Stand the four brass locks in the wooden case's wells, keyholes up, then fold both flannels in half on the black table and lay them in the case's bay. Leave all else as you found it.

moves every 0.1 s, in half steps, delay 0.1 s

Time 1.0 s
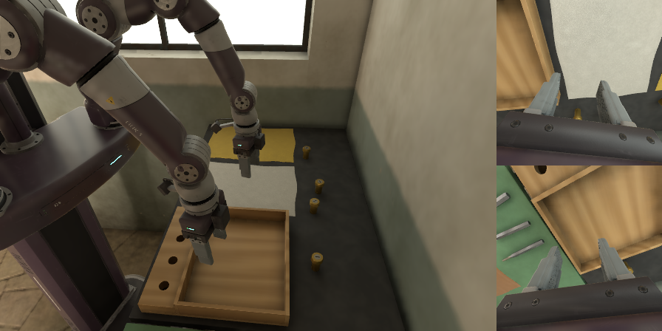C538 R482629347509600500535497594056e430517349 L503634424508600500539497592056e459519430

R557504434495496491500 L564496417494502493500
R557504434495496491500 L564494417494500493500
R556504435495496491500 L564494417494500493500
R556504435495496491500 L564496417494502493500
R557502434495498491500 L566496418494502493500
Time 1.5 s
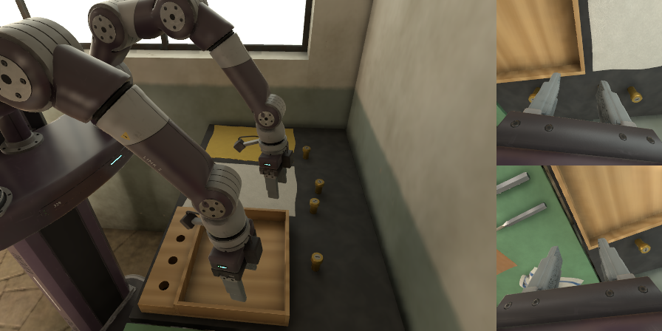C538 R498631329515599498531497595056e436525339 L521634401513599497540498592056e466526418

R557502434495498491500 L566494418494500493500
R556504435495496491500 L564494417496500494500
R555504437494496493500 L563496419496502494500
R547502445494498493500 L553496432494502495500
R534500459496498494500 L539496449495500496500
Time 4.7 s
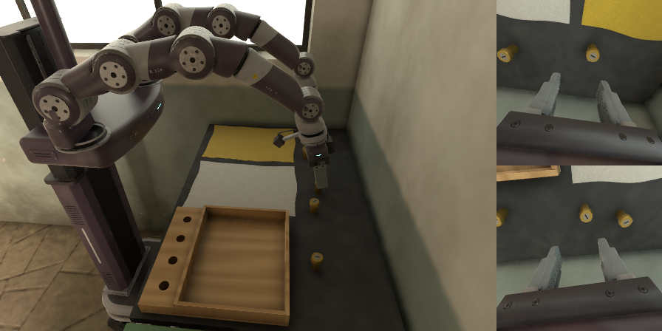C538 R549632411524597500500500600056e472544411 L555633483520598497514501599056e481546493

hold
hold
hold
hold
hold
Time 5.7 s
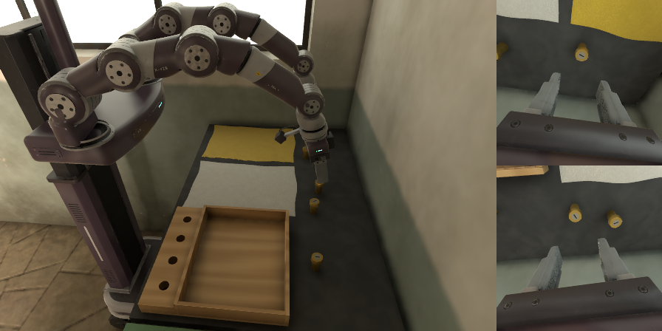C538 R550633414524597501499500600056e473544414 L556633486520598497513500599056e481546496

R496558502 L495558503500500503500
R496568502 L493568502
R496558502 L494558500500500503500
R496538502500500500500 L496538502
R496516502 L495516503
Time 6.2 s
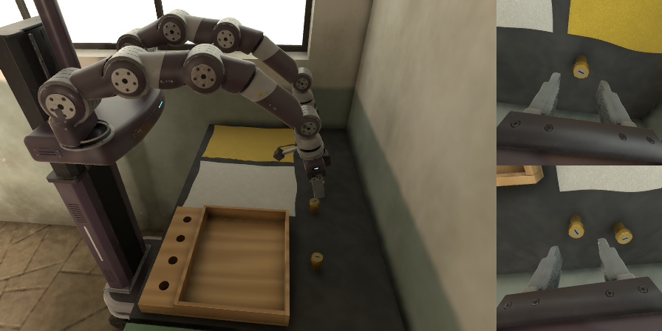C538 R549648414524597501499500600056e475554414 L555648486518598498513500599056e484558496

R496500502 L495502503
R496496502
hold
R499500502 L499500502
R499510502 L500514503
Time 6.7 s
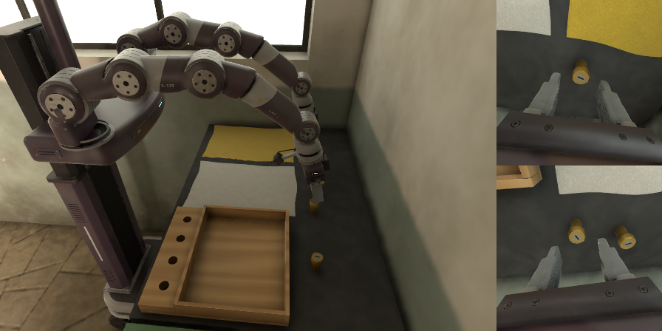C538 R549651414524597501499500600056e476556414 L554651486518598498513500599056e484559496

R497524500 L502530504
R497532500 L500536506500498497500
R497536500 L499532504
R496532502499500502500 L500516503
R496524502
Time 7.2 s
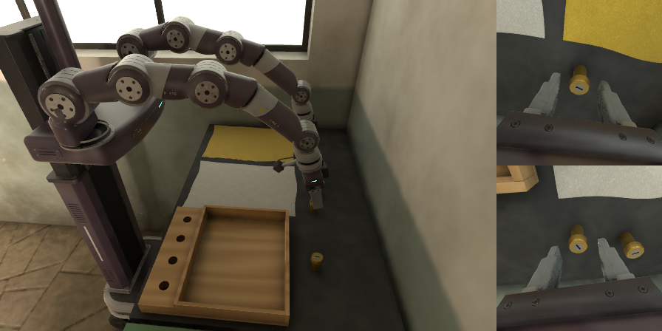C538 R549658414524597501499500600056e476563414 L555659487519598498512500599056e485567496

R496512502
L496498502
hold
R497496503500500500467 L496496502500500500467
hold
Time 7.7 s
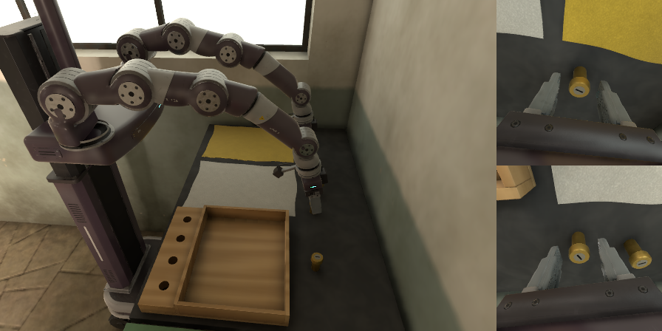C538 R549662414523597500499500600056e477567414 L556659487519598498512500599056e485568496

hold
R496496502
R496492502 L496494502
R491470498501504498500 L491472498500504500500
R481444494501506498500 L485444492500508500500
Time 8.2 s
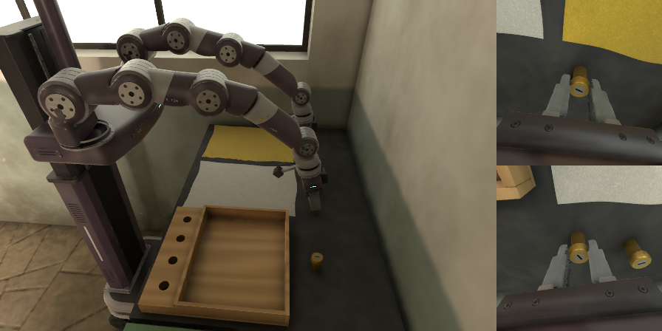C538 R549662414523597500499500600029e477567414 L555659487519598498512500599029e485567496

R462422485500512500500 L470422479500514500500
R442416475502518501500 L451416465503520500500
R421436465503520500500 L433438449503522500500
R407468458502520501500 L421466439502524501500
R401488455502520501500 L415486433500524503500
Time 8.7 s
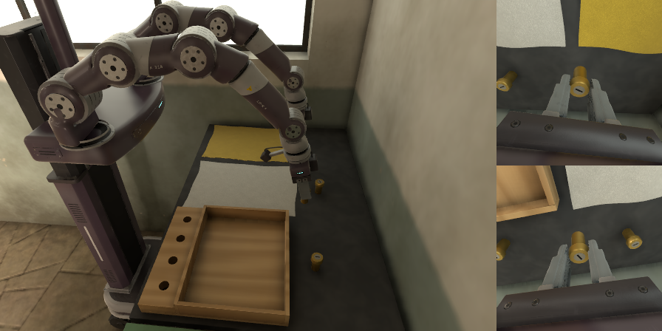C538 R537645408524597499511498599029e471541411 L546643478519598497526498596029e479545492

R399496454502518501500 L413494432499524502500
R396498454500518503500 L413498432499522502500
R396496454500520503500 L412496431499522502500
R396496454502520501500 L412496431499522502500
R396498451499518502500 L412496431500524500500
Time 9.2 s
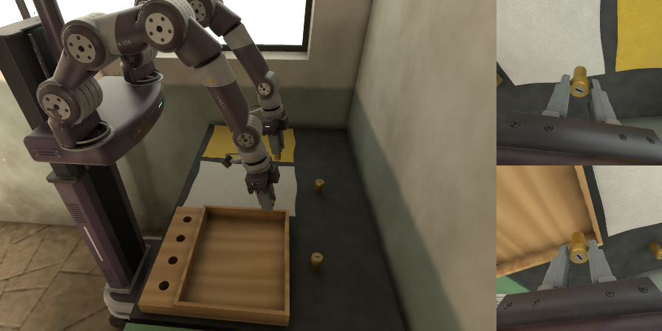C538 R510644395524597497529496596029e461527403 L523641459518598493547498588029e468534481

R396498451499518502500 L412498431499524502500
R398498453499520502500 L413498432499522502500
R396498451499520502500 L413498432499522502500
R395498450497520503500 L412496431499522502500
R395498450497520503500 L412496431499522502500
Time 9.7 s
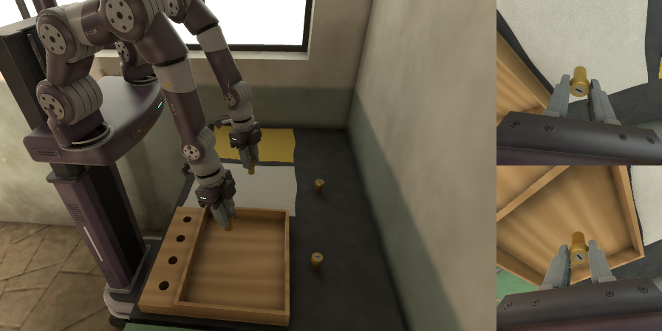C538 R482644382523597492546496589029e450520394 L499641439516598490565498576029e457529470

R396498451496520502500 L412496431497524503500
R396500451495520503500 L412498431497524503500
R402504454496518505500 L412498431499522502500
R430518468497516503500e491518444 L412498431499522502500e473504476
R461530484499514502500 L412498431497524503500
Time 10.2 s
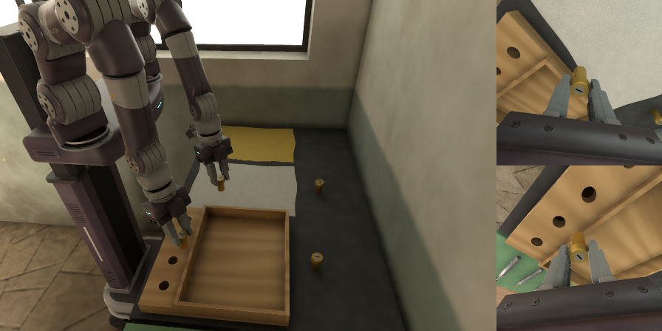C538 R455644368519597487561499579029e438518381 L476641419512598486579499561029e444528459

R484522494 L415498430499524502500
L421502436499522502500
L440516456499518502500
L466528475497514500500
L485522492
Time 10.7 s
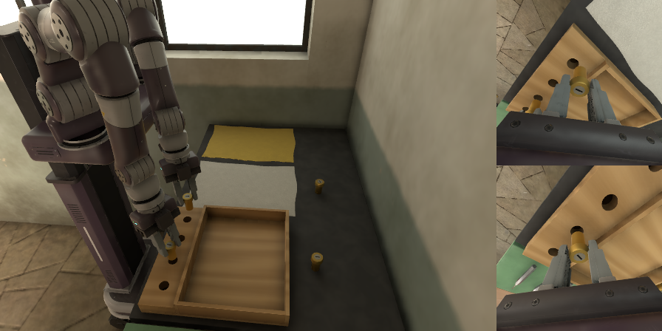C538 R450649366518597485566500575029e440523376 L455643402508598484590500544029e433531450

hold
L499496502500502500500
hold
R497496503
hold
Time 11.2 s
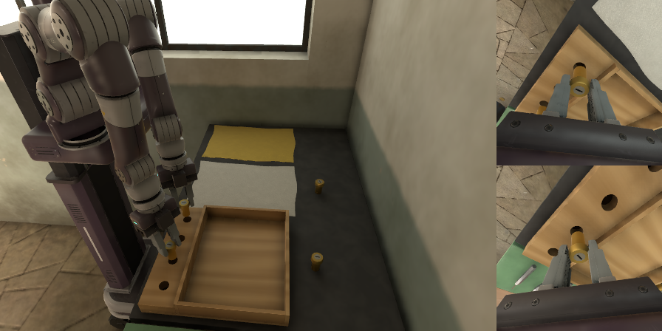C538 R450649366518597485566500575029e440523375 L454646400507598483592500540029e433534448

hold
R500496503
L499496504
R500496503
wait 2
R496500502 L500506497
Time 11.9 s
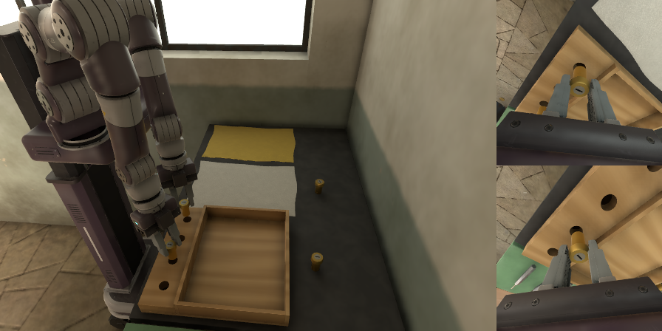C538 R450649366518597485566500575029e440523376 L454646401507598483592500540029e433534448

R494506500 L501514493
R496508502 L501514496
R497510503 L500510500
R497512503 L497512503
R499512502 L497514503
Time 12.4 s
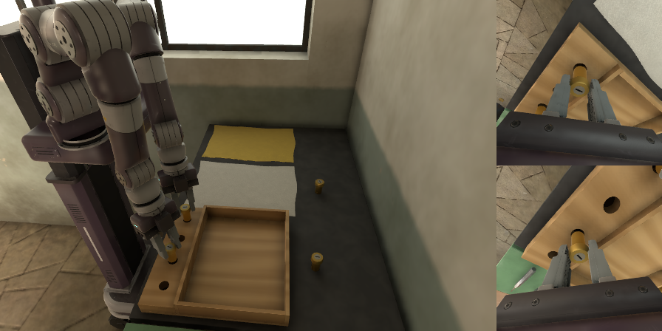C538 R449652366518597485566500575029e441525374 L454650399507598483592500540029e434537447

R499516502 L499518502
R497522503 L499520502
R497520503 L499518502
R499514502 L499516504
R500508503 L499508504
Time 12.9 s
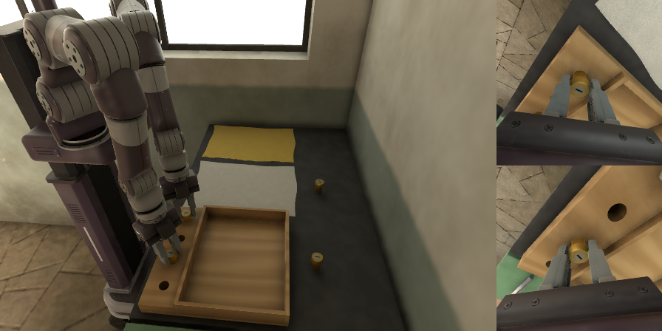C538 R449658366518597485566500575029e443531372 L454656399507598483592500540029e434542445

R499502504500500500510 L497502503500500500510
R499498502500500500509 L499498502500500500509
L497498503
hold
R497492503 L499494502
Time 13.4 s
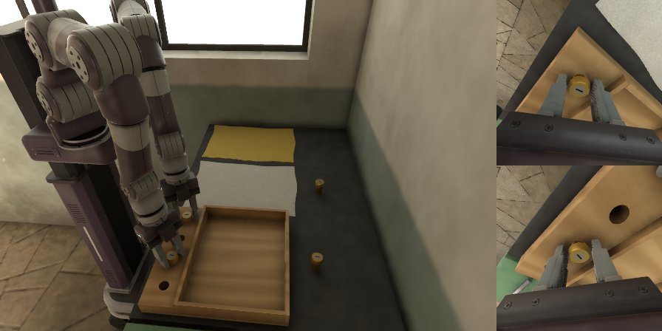C538 R449659366518597485566500575038e444533372 L454658399507598483592500540038e434543445

R499472504 L499472502
R505454504498500499518 L505452504498498499518
R530450502500496500500 L532450515497492497500
R560458502501492498500 L563460526495486496500
R587478501501490498500 L584478531495482496500
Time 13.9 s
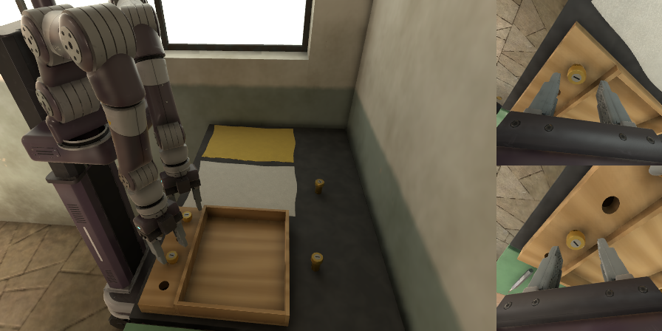C538 R452652366518597485565500576056e442525376 L457650400509598482591500542056e435537448

R598494501501488498500 L597494535494480495500
R602500499501486498500 L602500536492480493500
R601498501501486498500 L599500536492480493500
R599498502500486497500 L597500538494478492500
R599498502498486499500 L599500539494478492500
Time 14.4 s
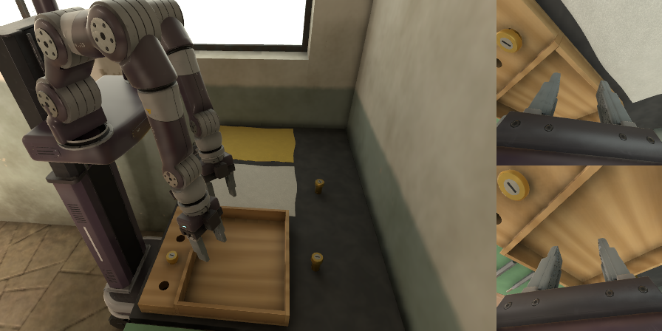C538 R479650365520597489556498583056e451526382 L483648409516596478581499558056e448537455

R601500503498488499500e533536513 L602500539494480492500e528514511
R602502505498488499500 L602500539494480492500
R601500503498486499500 L600500540495480493500
R599498502500486497500 L600498537494478492500
R598498501500488497500 L600500537494478492500
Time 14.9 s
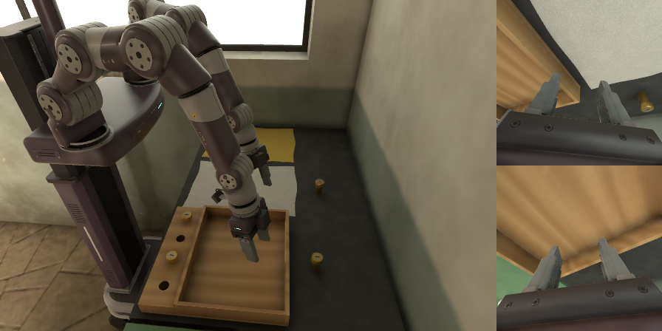C538 R507651365521597490545499589056e460535386 L511648420527594478568498573056e460542462

R598498501498488499500 L600500537494480492500
R598500501498488499500 L600500537494480492500
R594500500497488497500 L600500540494478492500
R575500499497490497500 L599500539494480492500
R550498501500492497500 L593498536494480492500
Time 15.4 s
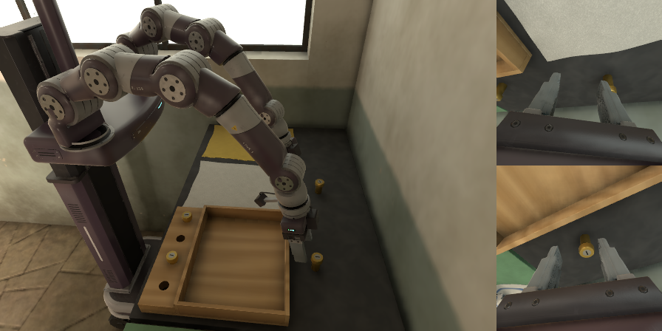C538 R534652365522597492534500594056e470551388 L539649430537591479552499585056e471552469

R523498501 L574498531495484493500
L551498521497490495500
R497496500 L525496511497494495500
L506496505
hold
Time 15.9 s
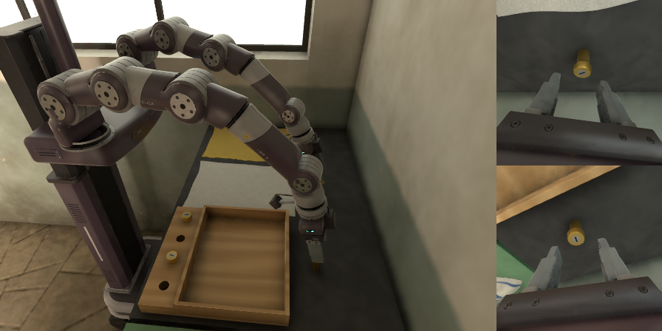C538 R542652364524597493531500595056e472558388 L557649437543588480541500591056e478563474

hold
hold
hold
R495494503
hold
hold
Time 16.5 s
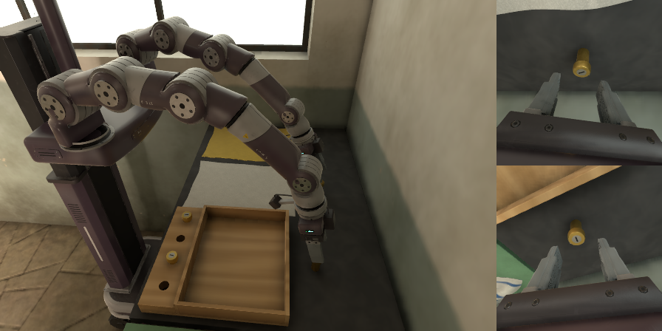C538 R541652364524597493531500595056e472557388 L557649437544588480541500591056e478563474

hold
R497516500499500502500 L500514503502500501500
R497538500 L502532501
R497544500502502501500 L500540503
R497536500502502501500 L500532503
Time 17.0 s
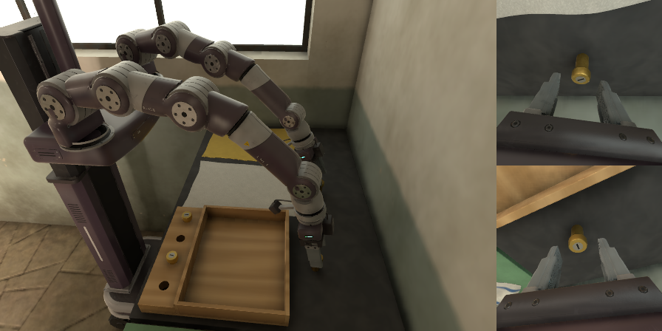C538 R541658364523597493531500595056e472562388 L558654437543588481541500591056e478567474

R494520500 L499516504
L497502503500500500500
hold
R497494503500500500467 L495496503500500500467
hold
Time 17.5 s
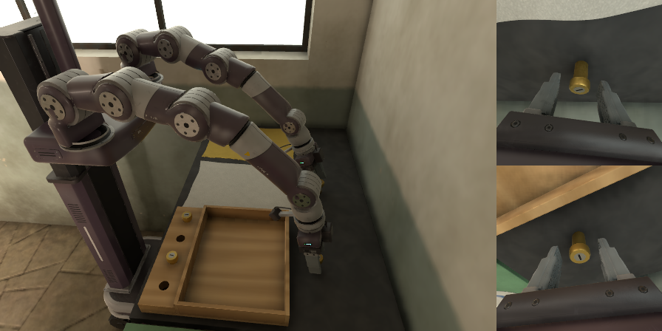C538 R541662364522597493532500595056e473567388 L558658437543588481541500591054e478573474

L497496503
hold
R496492502 L496492502
R492470501498502499500 L493472499500502500500
R482444500500506500500 L484446494501506498500
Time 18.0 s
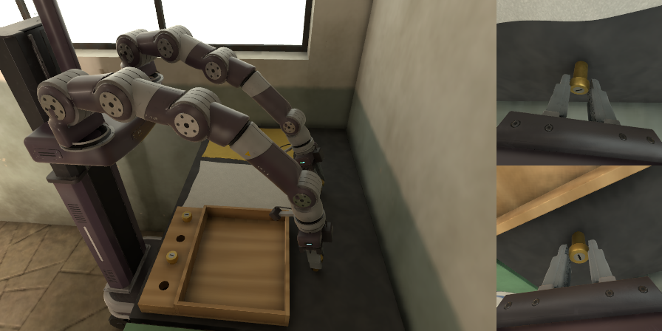C538 R541662364522597493532500595029e473567388 L558658437543588481541500591029e478572473

R462422498503510500500 L464424487501512498500
R443412495503514500500 L445418478504516498500
R417430491502518501500 L424438465504518498500
R399462488502518501500 L408468459503520500500
R393484486502518501500 L404486455502520501500
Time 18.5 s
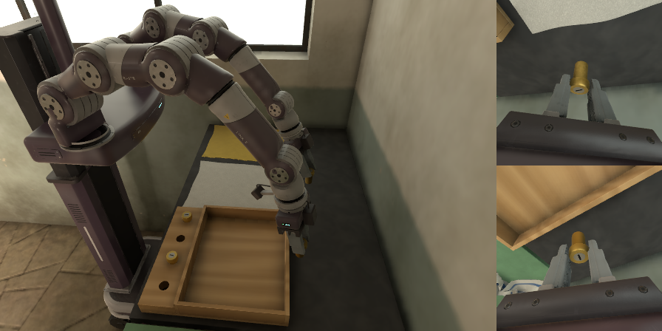C538 R526644361522597491543498590029e466542387 L545641430542588478553496585029e472550471

R391494484502518501500 L401494453500520503500
R388498485502516501500 L401498453499520502500
R387498486500516503500 L401496453500518500500
R387498486499518502500 L398496453500518500500
R387498486499518502500 L398496453499520502500
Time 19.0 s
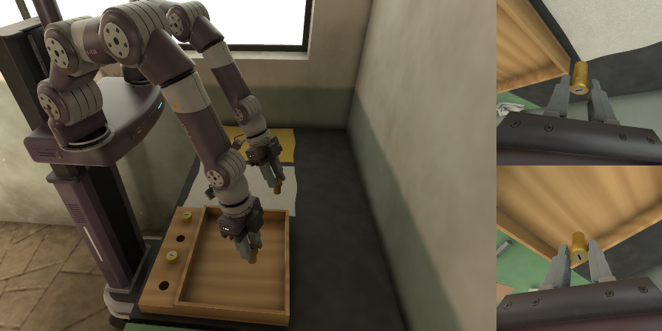C538 R497643357521597489557497582029e454527383 L518640416537588471567496574029e461540464

R386498485500516503500 L399498451497520503500
R387498483500516503500 L398498450499520502500
R387498483499518502500 L398498450499520502500
R386498485497518503500 L396498451499520502500
R384500483497516503500 L393498452497520503500
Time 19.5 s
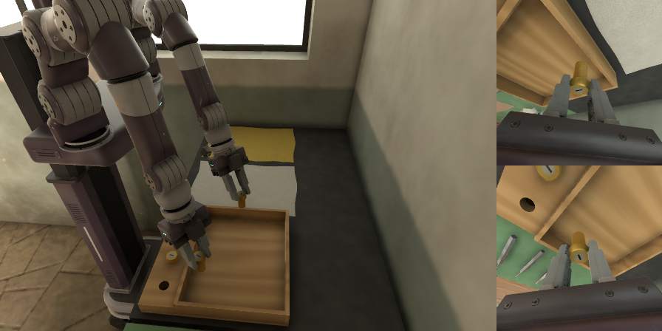C538 R467643352518597485570498572029e441520378 L492641402530588464580498560029e448535458

R393504483497516503500 L395498450497520503500
R423518488500514503500e481512454 L395498450499520502500e449506476
R457530494500512503500 L396496451499520502500e449506476
R482522500 L398500453500520503500
L402504457500520503500
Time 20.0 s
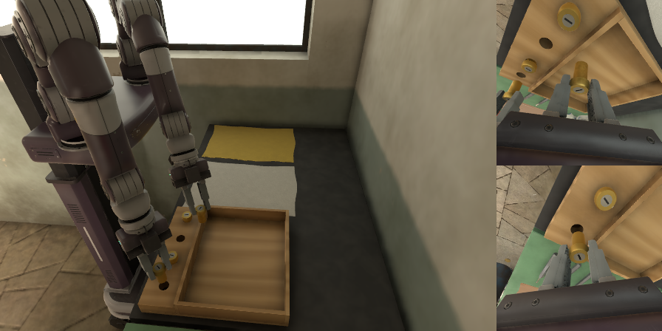C538 R447648349514597482578500562029e433521369 L465640389521588458590500544029e435535452

L427516471499516502500
R497496503 L457528486498512499500
L478522494
hold
hold
